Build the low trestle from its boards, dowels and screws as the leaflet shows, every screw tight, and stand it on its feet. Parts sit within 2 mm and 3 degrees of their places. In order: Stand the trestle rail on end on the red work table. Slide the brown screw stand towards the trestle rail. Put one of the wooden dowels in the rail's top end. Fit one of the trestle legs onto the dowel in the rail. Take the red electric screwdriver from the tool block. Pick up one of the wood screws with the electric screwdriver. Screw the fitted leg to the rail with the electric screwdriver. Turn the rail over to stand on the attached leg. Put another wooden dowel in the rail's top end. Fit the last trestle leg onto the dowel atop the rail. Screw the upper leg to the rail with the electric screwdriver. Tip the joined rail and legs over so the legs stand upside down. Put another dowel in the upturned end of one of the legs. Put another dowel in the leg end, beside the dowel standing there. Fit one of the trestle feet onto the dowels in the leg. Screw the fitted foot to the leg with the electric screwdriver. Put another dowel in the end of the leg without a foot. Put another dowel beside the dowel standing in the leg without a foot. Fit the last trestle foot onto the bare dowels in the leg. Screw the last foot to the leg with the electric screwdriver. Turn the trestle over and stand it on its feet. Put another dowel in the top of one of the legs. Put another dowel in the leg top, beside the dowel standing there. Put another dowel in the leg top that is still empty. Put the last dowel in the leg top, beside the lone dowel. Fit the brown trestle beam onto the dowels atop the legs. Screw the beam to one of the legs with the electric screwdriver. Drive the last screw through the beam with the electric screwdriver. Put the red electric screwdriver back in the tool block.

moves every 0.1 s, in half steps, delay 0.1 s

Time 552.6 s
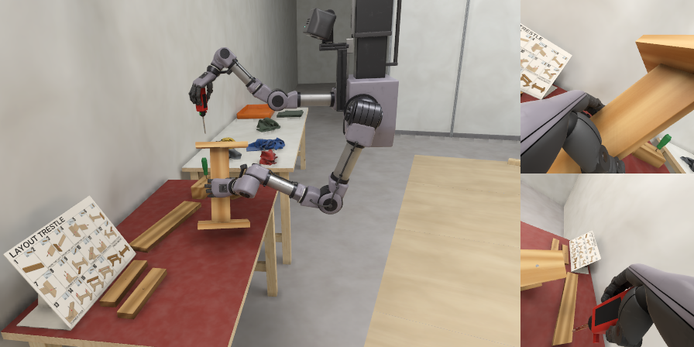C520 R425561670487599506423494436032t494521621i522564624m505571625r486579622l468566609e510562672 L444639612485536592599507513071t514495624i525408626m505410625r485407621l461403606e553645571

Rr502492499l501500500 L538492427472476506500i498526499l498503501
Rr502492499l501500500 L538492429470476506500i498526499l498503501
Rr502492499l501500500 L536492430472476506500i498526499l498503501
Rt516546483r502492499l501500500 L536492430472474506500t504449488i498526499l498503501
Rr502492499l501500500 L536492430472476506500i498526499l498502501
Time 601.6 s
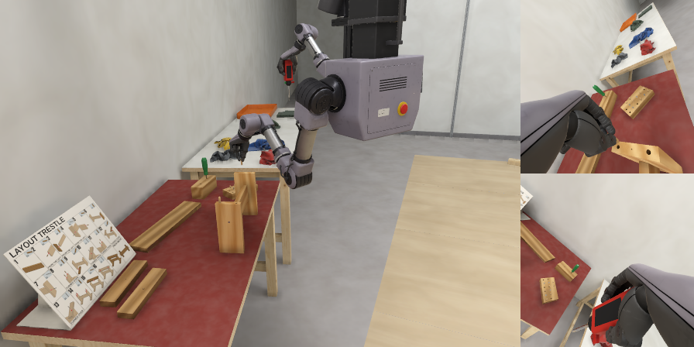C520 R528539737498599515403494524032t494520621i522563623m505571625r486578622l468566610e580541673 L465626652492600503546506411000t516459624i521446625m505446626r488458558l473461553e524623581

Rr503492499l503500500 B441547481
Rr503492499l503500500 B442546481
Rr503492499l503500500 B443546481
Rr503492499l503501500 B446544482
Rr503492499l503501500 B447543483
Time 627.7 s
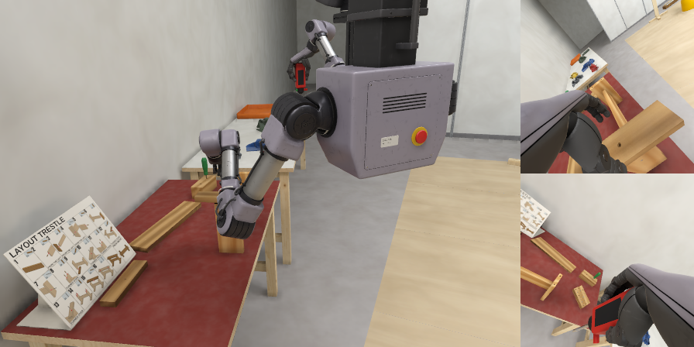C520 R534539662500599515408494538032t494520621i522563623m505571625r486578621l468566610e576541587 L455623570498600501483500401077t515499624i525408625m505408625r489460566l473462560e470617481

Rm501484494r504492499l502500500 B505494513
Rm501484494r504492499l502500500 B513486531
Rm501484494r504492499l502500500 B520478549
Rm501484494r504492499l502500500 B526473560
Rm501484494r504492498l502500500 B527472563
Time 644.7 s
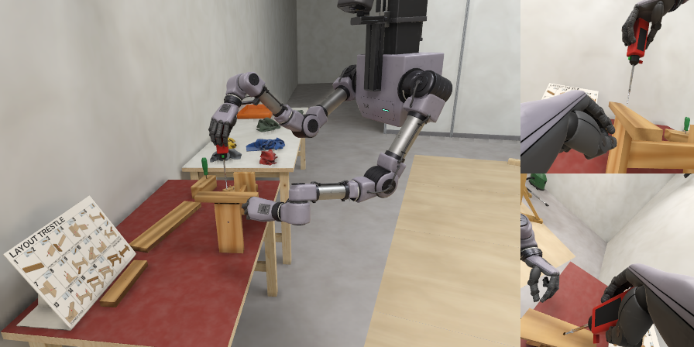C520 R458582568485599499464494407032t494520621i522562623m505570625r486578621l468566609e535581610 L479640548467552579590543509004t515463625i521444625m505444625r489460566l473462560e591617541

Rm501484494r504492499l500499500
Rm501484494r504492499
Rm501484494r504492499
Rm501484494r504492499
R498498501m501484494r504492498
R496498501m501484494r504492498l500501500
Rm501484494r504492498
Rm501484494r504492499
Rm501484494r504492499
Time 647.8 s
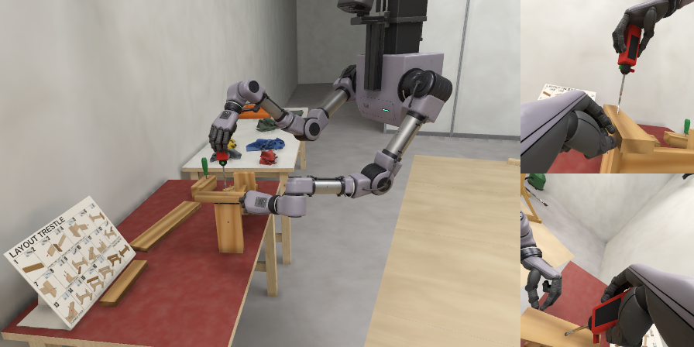C520 R458588568484599498464492407032t494520621i522562623m505570625r486578621l468566609e536585611 L476637556467552579590543510004t515463625i521444625m505444625r489460566l473462560e589617547

Rm501484494r504492498
Rm501484494r504492498 Lt500500499
Rm501484494r504492498
Rm501484494r504492499
Rm501484494r504492499l500501500 L498500501
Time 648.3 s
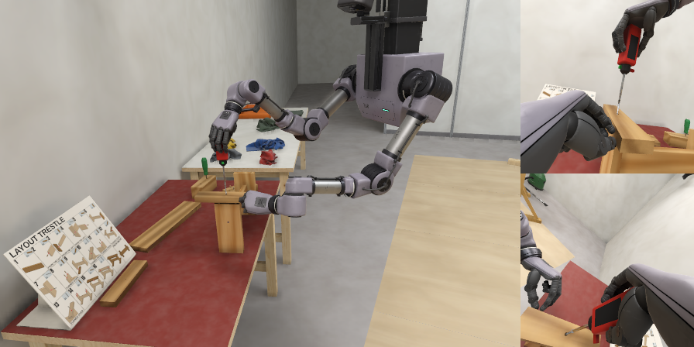C520 R458588568484599498464492407032t494520621i522562623m505570625r486578621l468565609e536585611 L476637556467552579590543510004t514463624i521444625m505444625r489460566l473462560e589617547

R498502501m501484494r504492499
R497506499m501484494r504492498 Lt501500501
R497512499m501484494r504492498
R497512499i498478490m501484494r504492499l500499500
R498512501m501484494r504492499
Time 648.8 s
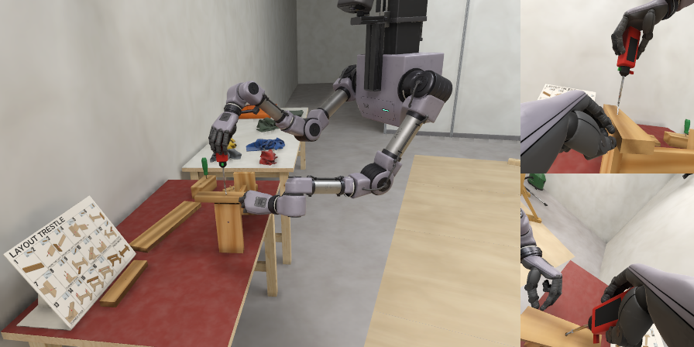C520 R457590568484599498464492407032t494520621i522562623m505570625r486578621l468566609e537585611 L476637556467552579590543510004t515462624i521444625m505444625r489460566l473462560e589617547

R498512501m501484494r504492499
R498514501m501484494r504492498
R498518501m501484494r504492498
R498524501m501484494r504492499 L501500502
R498526501m501484494r504492499
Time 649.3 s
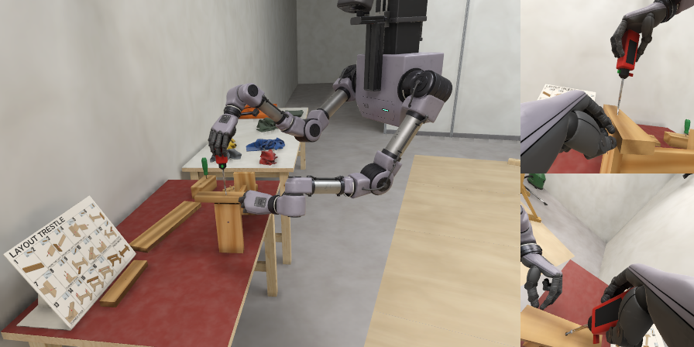C520 R457592568484599498464492407031t494520621i522562623m505570624r486578621l468566609e537586611 L476637556467552579590543510004t515463625i521444625m505444625r489460566l473462560e589617547

R498526501m501485494r504492499
R496518501m501485494r504492498 Lt501501500
R496512499m501484494r504492498
R496514499t519548483m501485494r504492498
R498520501m501485494r504492499
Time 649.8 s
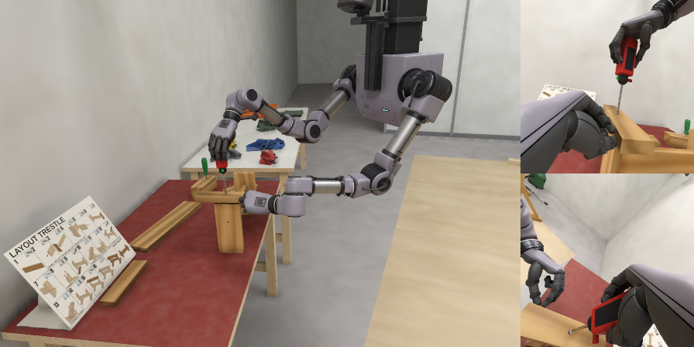C520 R456596568485599498464493407031t494519621i522562623m505570624r486577621l468566609e537587612 L476637556467552578590543510004t515462624i521444625m505444625r489460566l473462560e589617547

R498526501r504492499 Lt502501500
R498524501m501485495r504492499
R498528501t525550481i499485494m500487496r500494499
R499532503 Lt502501501
R501534502
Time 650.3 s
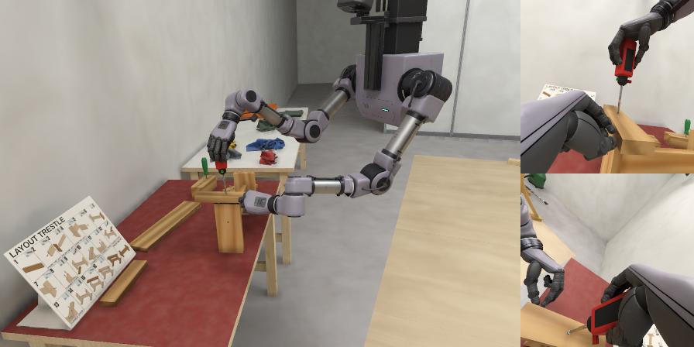C520 R455597568484599498464493407032t494519621i522561623m505570624r487577621l468567609e537587612 L476636556467552578590543510004t515463624i521444625m505444625r489460566l473462560e589617547

hold
R503536503
R503536503 Lt501501500
R503536503
R503536501 Lt501501500
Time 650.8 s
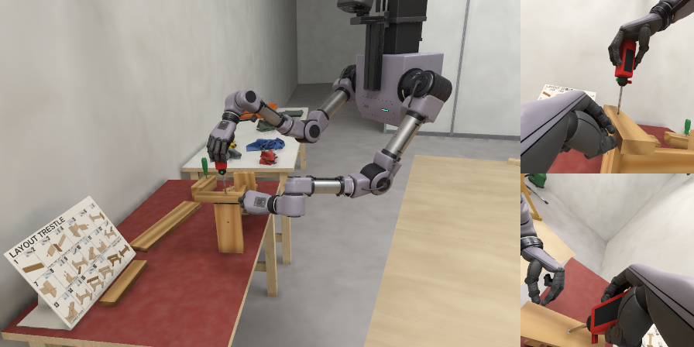C520 R455597568484599499464493407032t496519621i522562623m505570624r487577621l468567609e537587612 L476636555467552578590543510004t515463625i521444625m505444625r489460566l473462560e589617547

R503536501
R503538503
hold
hold
R503536501
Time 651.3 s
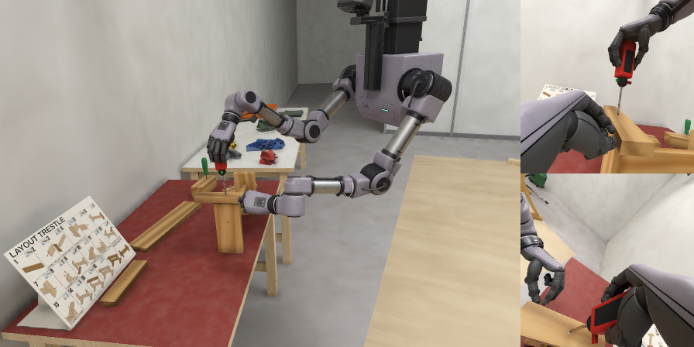C520 R455598568484599499464493407032t495519621i522562623m505570624r487577621l468567609e537587612 L476636556467552578590543510004t515463624i521444625m505444625r489460566l473462560e589617547

R503538501
hold
hold
hold
R503538503
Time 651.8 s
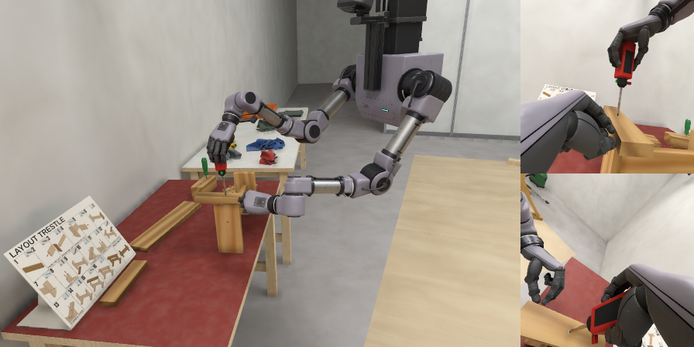C520 R455598568484599499464493407032t495519621i522562623m505570624r487577621l468567609e537587612 L476636556467552578590543510004t515463624i521444625m505444625r489460566l473462560e589617547

hold
hold
Lt502501501
R503538501
hold
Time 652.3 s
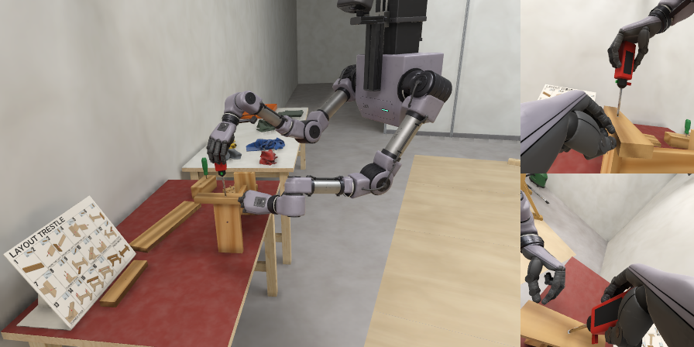C520 R455599568484599499465493407032t495519621i522562623m505570624r487577621l468567609e537588612 L476636555467552578590543510004t514463625i521444625m505444625r489460566l473462560e589617547

Lt503501500
R505538502
hold
hold
hold
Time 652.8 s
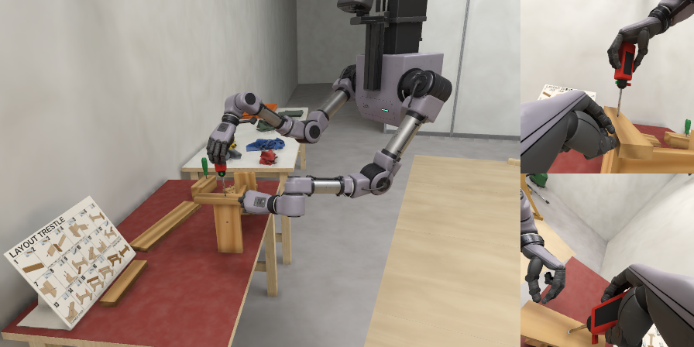C520 R455599568484599499465493407032t495519621i522562623m505570624r487577621l468567609e537588613 L476636555467552578590543510004t515462624i521444625m505444625r489460566l473462560e589617547

hold
R503536501
hold
R505534502497502499500
R505534502
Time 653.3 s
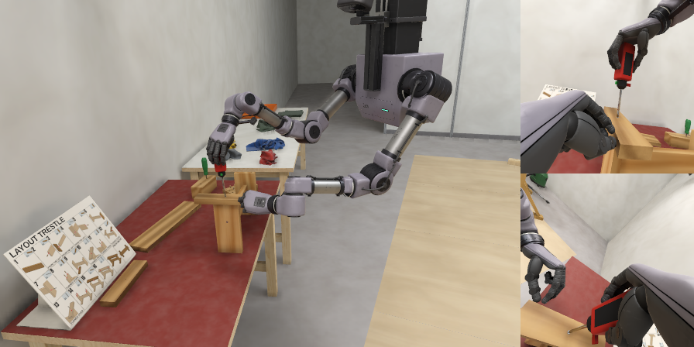C520 R454600568484599499465493407032t495519621i522562623m505570624r487577621l468567609e537588613 L476636555467552578590543510004t515462624i521444625m505444625r489460566l473462560e589617547

Lt503502501
hold
hold
hold
hold
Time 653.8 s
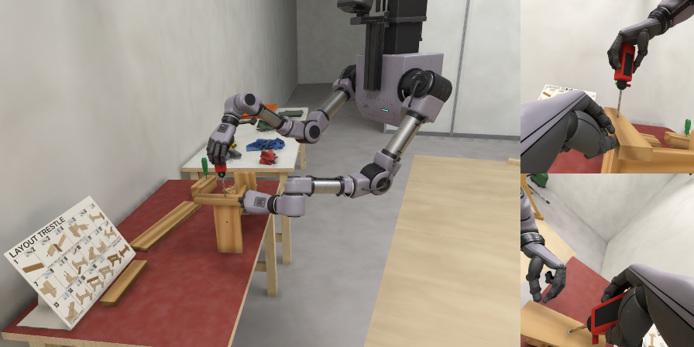C520 R455600568484599499465494407032t495519621i522562623m505570624r487577621l468567609e537588613 L476636555467552578590543510004t515463625i521444625m505444625r489460566l473462560e589617547

R504534501
R503536501
R503538501
hold
R505538502 Lt504501500
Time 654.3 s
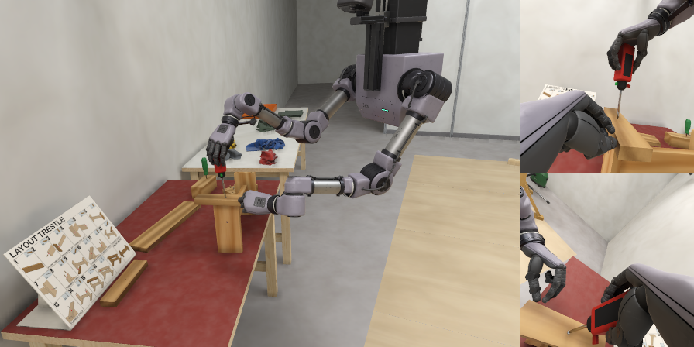C520 R454600567484599499465494407032t494519621i522561622m505570624r487577621l468567609e537588613 L476636555467552578590543510004t515463625i521444625m505444625r489460566l473462560e589617547

R505538502
R505538502
R505538502
R505538502
R505538502
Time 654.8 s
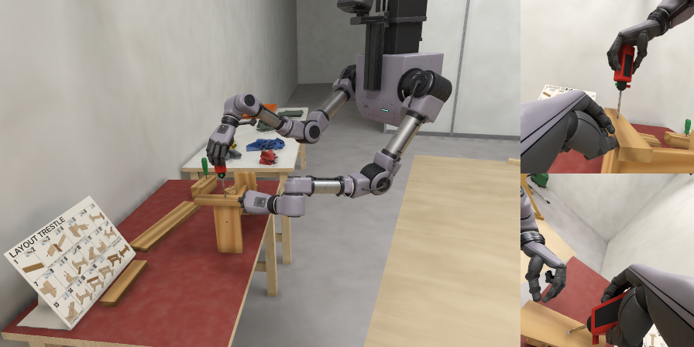C520 R454601567484599499465494406031t493519621i522561622m505569624r487577621l468567609e537588613 L476636555467552578590543510004t515463624i521444625m505444625r489460566l473462560e589617547

R505538502
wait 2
R503530503 L503502501t503504500i500497500m500497500
R503518503 L503502497t503507500i501494500m500494500
R503504503 L502502489t503508500m500495500
R503488503 L501502480t502508500
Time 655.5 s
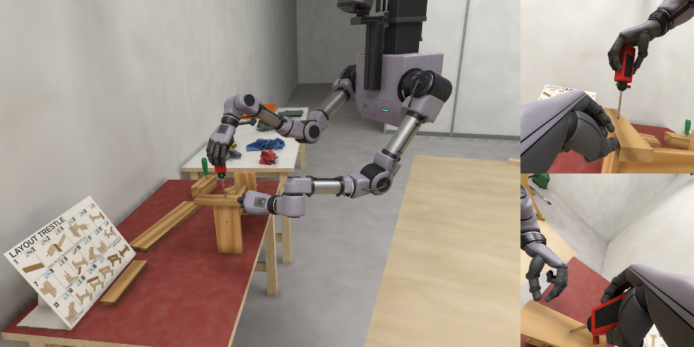C520 R455601568485599499466494406031t494519621i522561623m505570624r487577621l468567609e537588613 L476636555467552579590543510011t517466624i522440625m505440625r489460566l473462560e589617547

R500472500 L497500474t499503500
R499458498t519548481i498479492m500484495 L494498470t497499500
R499454498t514547481i498475490m500483494 L493498475t497497500
R500462500 L498502482
R500478500t512547481
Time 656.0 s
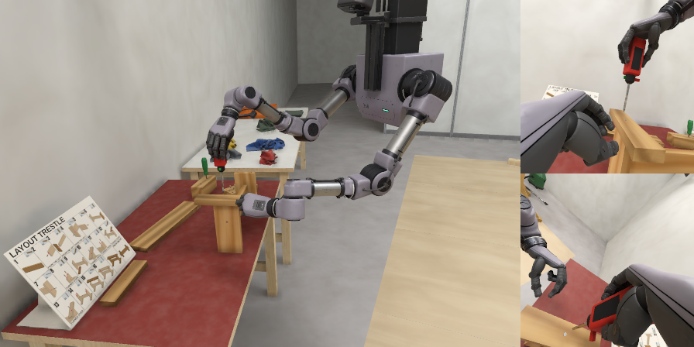C520 R455593568485599498464493407034t501521623i522567625m505572626r487577622l468565609e536585612 L475636549467552579590543510016t515469624i522438625m505438625r489460566l473462560e587615542

hold
Rt512546482
hold
hold
hold
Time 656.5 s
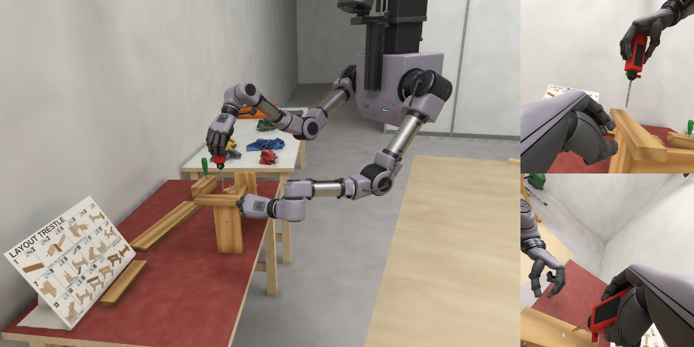C520 R455591568484599498464492407033t497521622i522565624m505572625r486578622l468565609e535584612 L475637548467552579590543510016t515469624i522438625m505438625r489460566l473462560e587615541

Rt514546482r501493499
hold
hold
R507500521500506500500t514546483i498478491r501493499l501500500 L493494488493502498500
R517502543497514499500 L486486473487502494500
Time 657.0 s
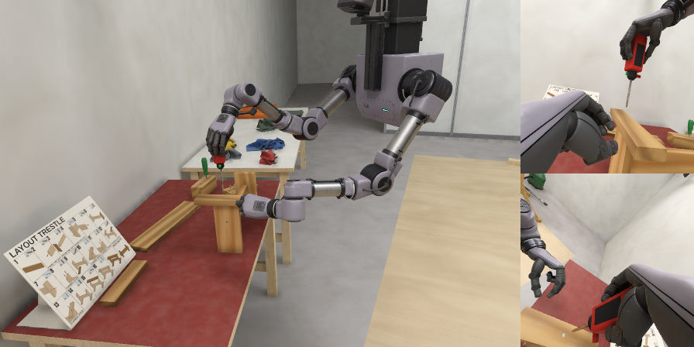C520 R455591568485599498464492407032t496521621i522564624m505572625r486579622l468566609e535584612 L475637548467553578590542509016t515469624i522438625m505438625r489460566l473462560e587615541

R528512566497524497500 L480476456480502490500
R533522580497528497500 L477474449473502489500
R536540589496532495500 L476468440470502487500
R535552585496530495500 L479468442469502486500
R538562582495530493500 L481466441467502486500
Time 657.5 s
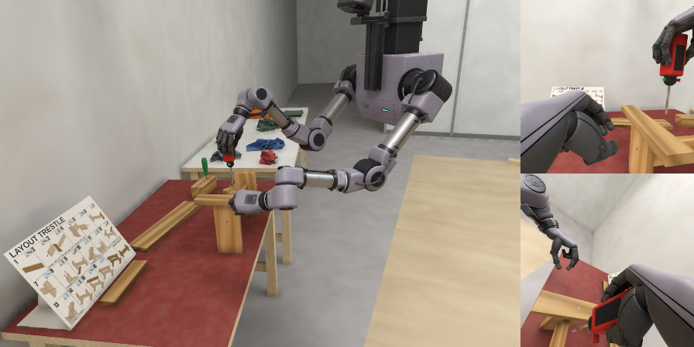C520 R463597587487599498443490418032t494521621i522563624m505571625r486579622l468566609e542597617 L470631535474571566594535499016t515469624i522438625m505438625r489460566l473462560e580608536

R538564576498528494500 L484468444468502488500
R539568578498528494500t515546483r502492499l501500500 L488468449471500489500
R539566573498528494500r502492499l501500500 L494474460475500490500
R542564574498528494500r502492499l501500500 L497484474483500493500
R545566573498528494500t515546483r502492499l501500500 L498488482490500495500
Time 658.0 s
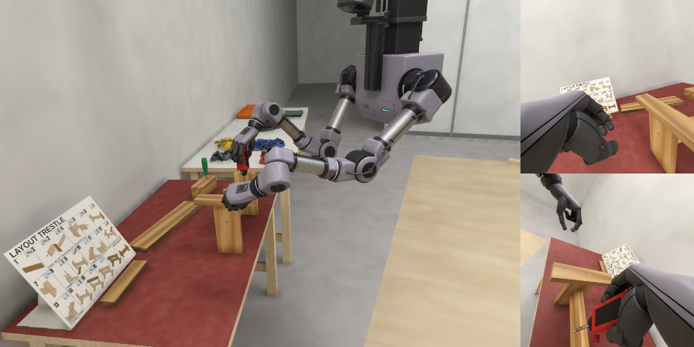C520 R473614607491600497424491436031t493521621i522563624m505571625r486579622l468566609e556614629 L467624522483587547597524491016t515469624i522438625m505438625r489460566l473462560e571599531

R550564569499528496500r502493499l502500500 L499496492495500498500
R554564568501528496500r502492499l502500500 L499498498
R555562565501530496500r502492499l502499500
R555562565501530496500r502492499l502499500
R558560566501528496500r502492499l502500500
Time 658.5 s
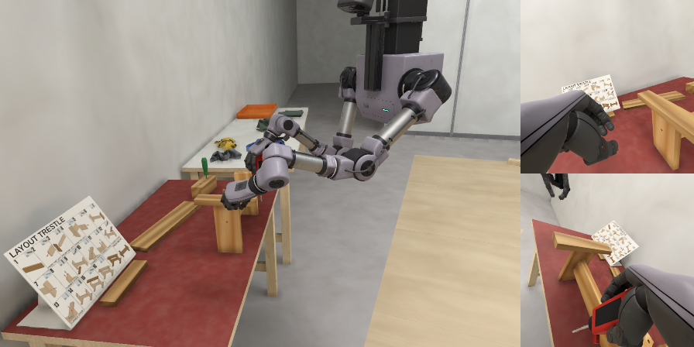C520 R487631624494600498410493458031t493521621i522563624m505571625r486579622l468565609e576626642 L467623520484588544597522490016t515469624i522438625m505438625r489460566l473462560e569597531

R558558566501528496500r502492499l502500500
R558558566502528495500r502492499l502500500
R555558565502528495500r502492499l502500500
R550552561502524495500r502492499l502500500
R540542552501520497500r502492499l502500500
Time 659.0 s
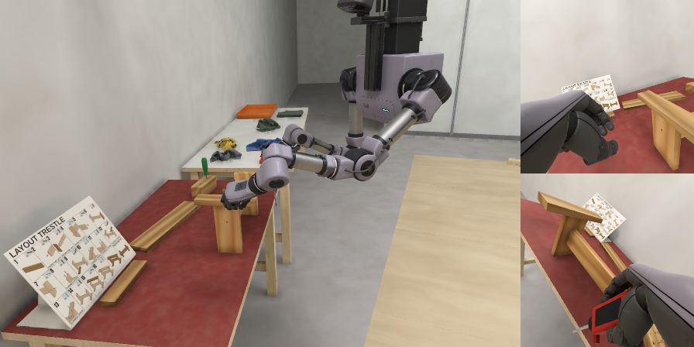C520 R502647641498600499402498482031t493521621i522563624m505571625r486579622l468566609e598629657 L467623520484588544597522490016t515469624i522438625m505438625r489460566l473462560e569597531

R528528537501514497500r502492499l502500500
R518518521501510497500r502493499l502500500
R508506510i498479490r502493499l502500500
Rr502492499l502500500
Rr502492499l502500500
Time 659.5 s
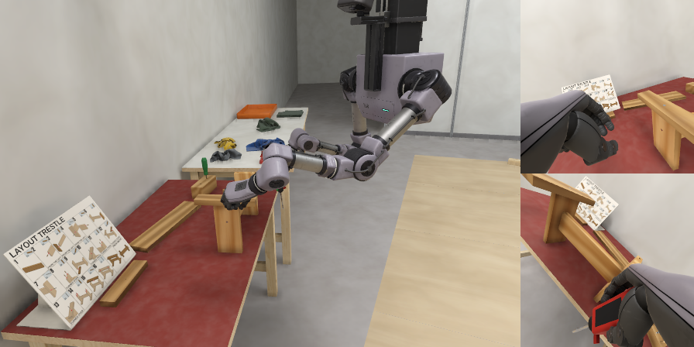C520 R508653648500600499400500491031t493520621i522562624m505571625r486579622l468566609e608628666 L467623520484588544597522490016t515469624i522438625m505438625r489460566l473462560e569597531

Rr502493499l502500500
Rr502493499l502500500 B500500499
Rr502493499l502500500 B501499490
Rr502493499l502500500 B503496473
Rr502493499l502499500 B506493454
Rr502493499l502499500 B507491440
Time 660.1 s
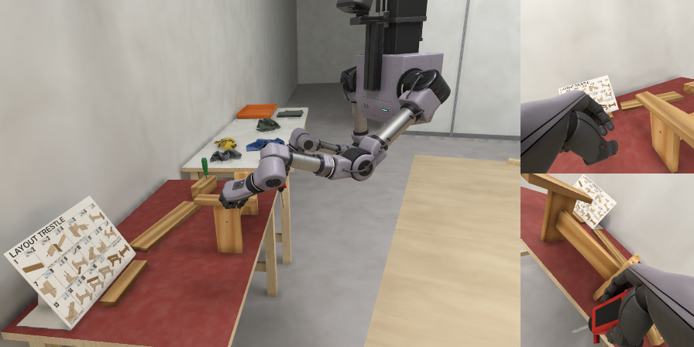C520 R509653652500600499400500494031t493520621i522562623m505570625r486578622l468566610e609628667 L464623525485589544597522487016t515469624i522438625m505438625r489460566l473462560e566597533

Rr502493499l502499500 B508490436
Rr502493499l502500500 B507491441
Rr502493499l502500500 B505493453
Rr502493499l502500500 B503496469
Rr502493499l502500500 B502498485
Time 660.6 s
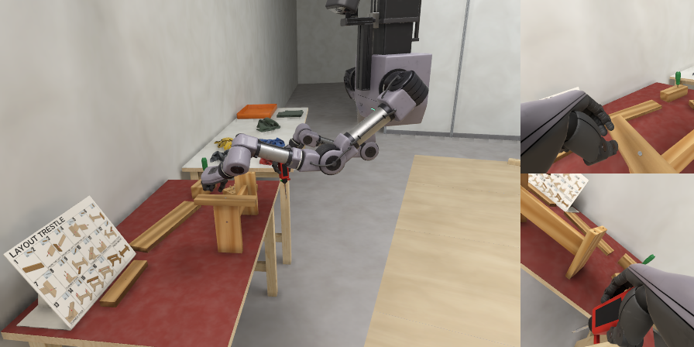C520 R514652679499600500401500515031t493520621i522562623m505570625r486578622l468566610e616628672 L445623563495588546592522468016t515469624i522438625m505438625r489460566l473462560e547597550

Rr502493499l502500500 B502499486
Rr502493499l502500500 B504497471
Rr502493499l502500500 B507495452
Rr502493499l502500500 B509493440
Rr502493499l502500500 B510493438
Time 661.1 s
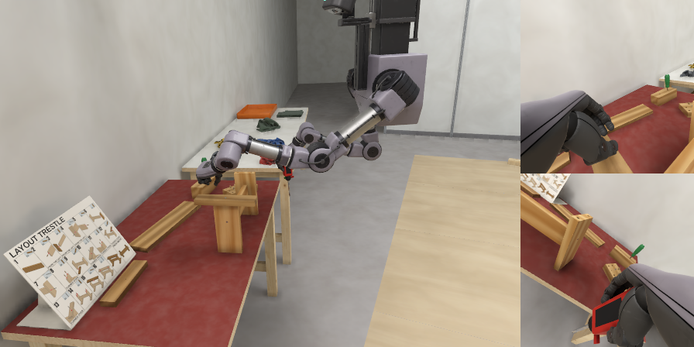C520 R520653689500600500403500525031t493520621i522562623m505570625r486578622l468566610e620628673 L439623581499588547588522459016t515469624i522438625m505438625r489460566l473462560e539597558

Rr502493499l502499500 B509494443
Rr502493499l502499500 B507495454
Rr502493499l502499500 B504497472
Rm500484494r502493499l502500500 B502499486
Rr502493499l502500500 B503499484
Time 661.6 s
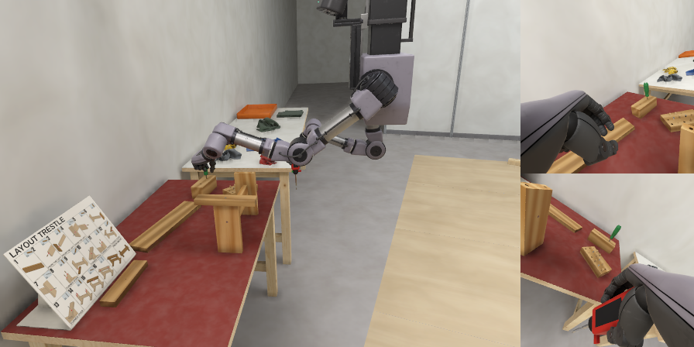C520 R530652709499600500409500542031t492520621i522562623m505570625r486578622l468566610e626628675 L432623617508588546579522443016t515469624i522438625m505438625r489460566l473462560e526597576

Rr502493499l502500500 B505498467
Rr502493499l502500500 B508497450
Rr502493499l502500500 B510496439
Rr502493499l502500500 B511495437
Rr502493499l502499500 B510496443
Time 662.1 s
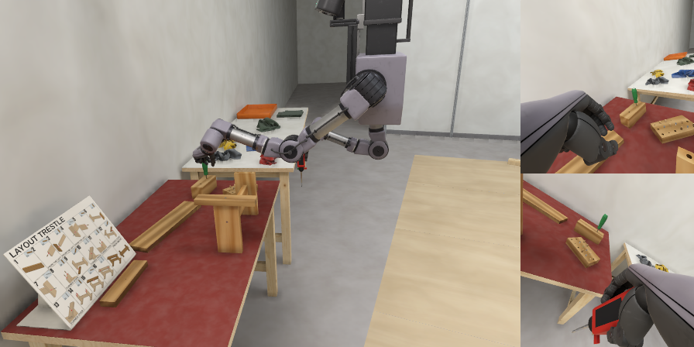C520 R540652720499600500415500553031t492520621i522562623m505570625r486578621l468566610e631628674 L430623642514588545571522434016t515469624i522438625m505438625r489460566l473462560e518597589

Rr502493499l502499500 B508497457
Rt517546484r502493499l502499500 B504499477
Rr502493499l502500500 B502500487
Rr502493499l502500500 B503500481
Rr502493499l502500500 B507499463
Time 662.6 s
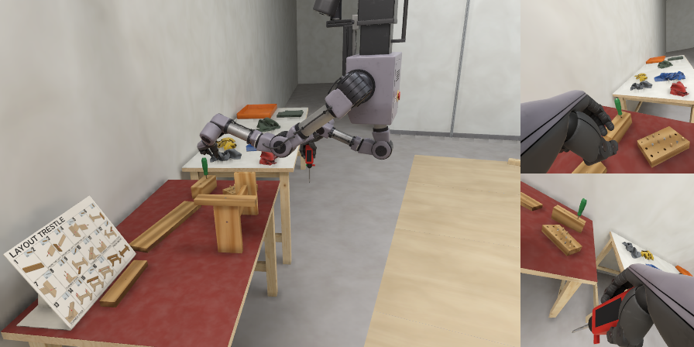C520 R551652731499600500423500564031t493520621i522562623m505570625r486578621l468566610e635628673 L432623668520589542562522425016t515469624i522438625m505438625r489460566l473462560e512597604

Rr502493500l502500500 B510499446
Rr502493500l502500500 B511498438
Rr502493499l502500500 B511499438
Rr502492499l502500500 B510499445
Rr502492499l502500500 B508499459
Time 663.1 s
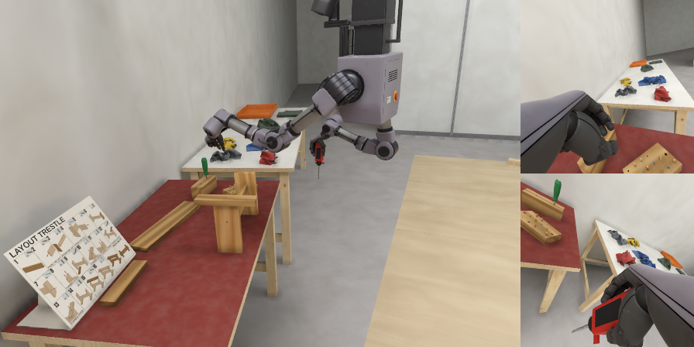C520 R568652741499600500436500577031t493520621i522562623m505570625r486578622l468566610e639628669 L439623701527588538547522415016t515469624i522438625m505438625r489460566l473462560e506597624

Ri498479490r502493499l502500500 B504499479
Rr502493499l502500500 B502500487
Rr502493499l502500500 B503501480
Rr502493499l502499500 B507502462
Rr502493499l502499500 B510502445
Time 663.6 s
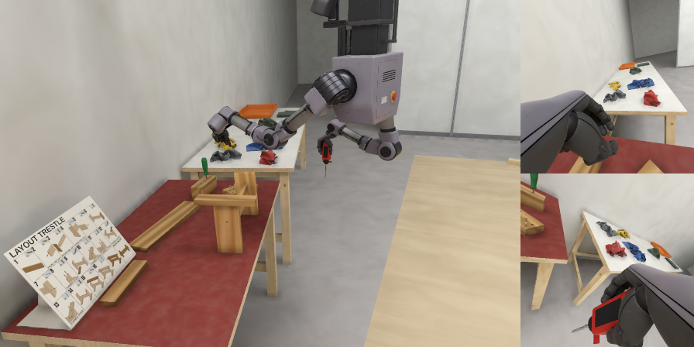C520 R577653745499600500444500583031t493520621i522562623m505570625r486578622l468566610e642628667 L445623718530589535539522410016t515469624i522438625m505438625r489460566l473462560e505597635

Rr502493499l502500500 B512501436
Rr502493499l502500500 B511501437
Rr502493499l502500500 B510501446
Rr502493499l502500500 B507501461
Rr502493499l502500499 B503501481
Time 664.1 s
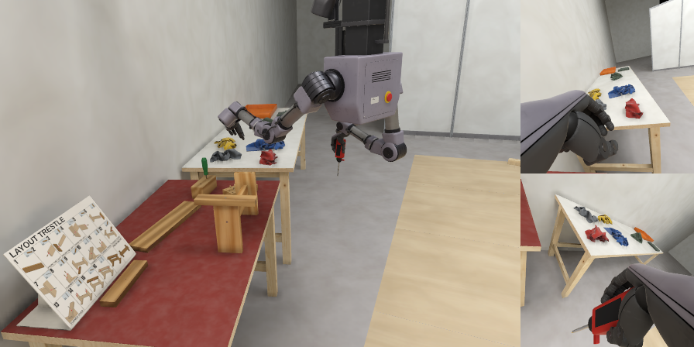C520 R598652751499600500462500592031t493520621i522562623m505570625r486578622l468566610e645628661 L463623752537588528519522404016t515469624i522438625m505438625r489460566l473462560e504597657

Rr502493499l502500499
Rr502493499l502500500
Rr502493499l502500500
Rr502493499l502500500
Rr502493499l502500500
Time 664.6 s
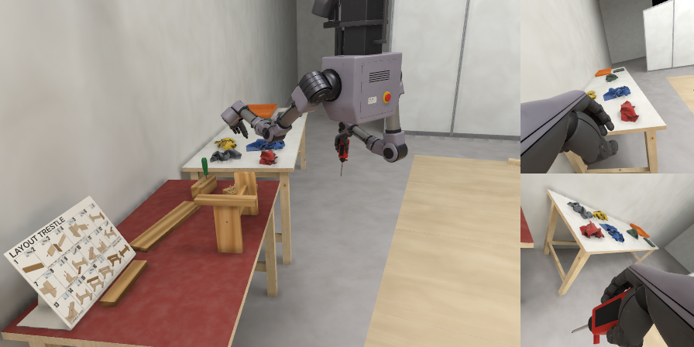C520 R601652751499600500465500594031t493520621i522562623m505570625r486578622l468566609e645628660 L466623756538589527516522404016t515469624i522438625m505438625r489460566l473462560e504597661

Rr502493499l502500500
Rr502493499l502500500
Rr502493499l502500500
Rr502493499l502500500
Rr502493499l502500500
Rr502493499l502500500 L499506496499500503500
Rr502493499l502500500 L498522488498498505500
Rr502493499l502500500 L496542478495496508500
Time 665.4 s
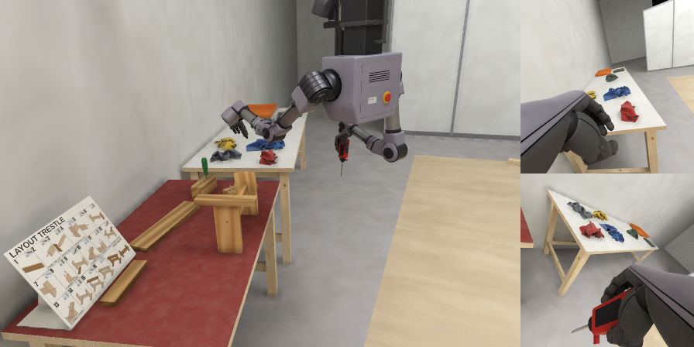C520 R601652752500600500465500594031t493520621i522562623m505570625r486578622l468566609e645628660 L466623756537589527516522404016t515469624i522438625m505438625r489460566l473462560e504597661

Rr502493499l502499500 L496564465490496512500
Rr502493499l502499500 L495574457487494517500
Rr502493499l502500500 L495582451488494519500
Rr502493499l502500500 L496582448488494519500
Rr502493499l502500500 L496584446488494519500
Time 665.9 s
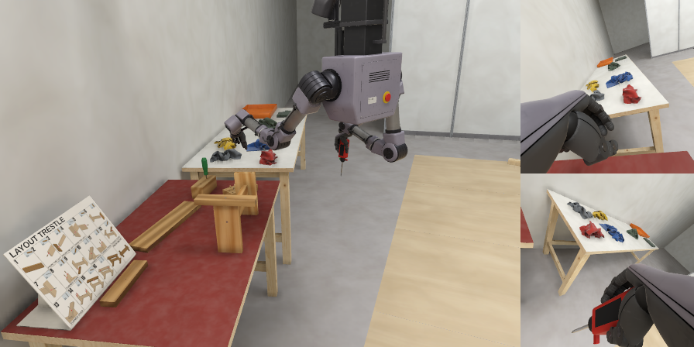C520 R601652751500600500465500594031t493520621i522562623m505570625r486578622l468565609e645628660 L465639747525594521518516403016t515469624i522438625m505438625r489460566l473462560e510606654

Rr502493499l502500500 L498582448488494519500
Rr502493499l502500500 L499580445488494521500
Rr502493499l502500500 L501578442490492520500
Rr502493499l502500500 L502578440490492519500
Rr502493499l502500500 L503574444490494519500
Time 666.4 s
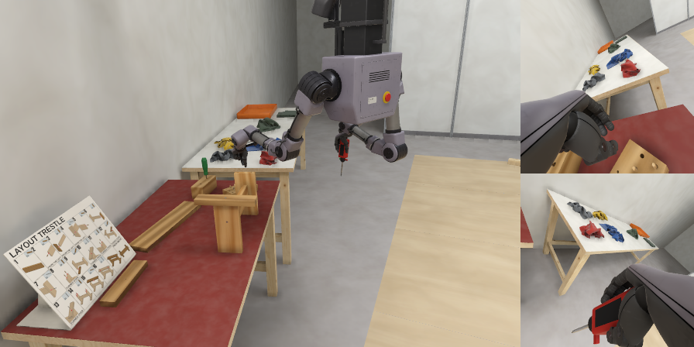C520 R601652752500600500465500594031t493520621i522562623m505570625r486578622l468566610e645628660 L463661732507599512522510403016t515469624i522438625m505438625r489460566l473462560e519616644

Rr502493499l502500500 L503564450491496516500
Rr502493499l502500500 L503550461492496513500
Rr502493499l502500500 L501534472495496510500
Ri498478489r502493499l502500500 L501522485
Rr502493499l503500500 L500510494499500503500
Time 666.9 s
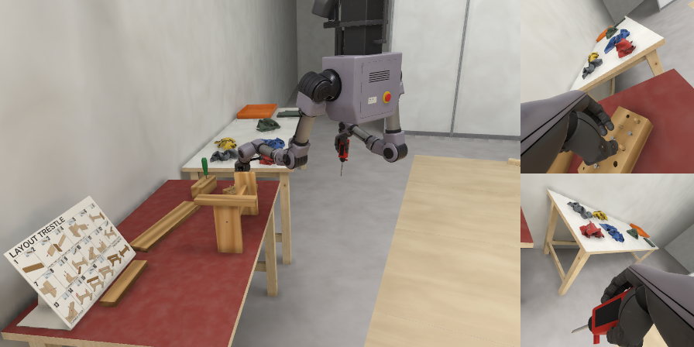C520 R601652751500600500465500594031t493520621i522562623m505570625r486578622l468566610e645628660 L463676720494600505525506403016t515469624i522438625m505438625r489460566l473462560e526622636

Rr502493499l503500500
Rr502493499l503500500
Rr502493499l503500500
Rr502493499l503500500
Rr502493499l503500500
Rr502493499l503500500
Rr502493499l503500500
Rr502493499l503500500 L503504501
Rr502493499l503500500 L503514501
Rr502493499l503500500 L503524501
